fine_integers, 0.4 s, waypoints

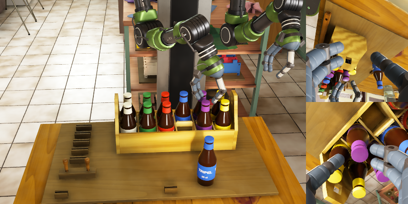R 529 91 966, -1 -3 -100, -52 -85 3, 37, tips 0 -27 145, 12 27 146, -12 27 146. L 425 322 1024, 17 -30 -94, 87 49 0, 39, tips 0 29 145, 12 -27 146, -12 -27 146. Base. Camera 1645 1 1599, -86 -7 -51, -8 100 0
52915,9058,96619,29970,-8409,-103,3687,0,-2703,14458,1151,2664,14604,-1152,2725,14619,42462,32177,102380,14301,24381,-2521,3853,0,2870,14541,1152,-2693,14616,-1151,-2693,14614,0,0,0

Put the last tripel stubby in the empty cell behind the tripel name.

68102,9347,96317,30139,-8449,-24,3871,0,-2825,14554,1151,2787,14598,-1152,2842,14611,42471,32192,102361,14302,24384,-2517,3843,0,2862,14546,1151,-2708,14612,-1151,-2708,14610,-8,-12,-1
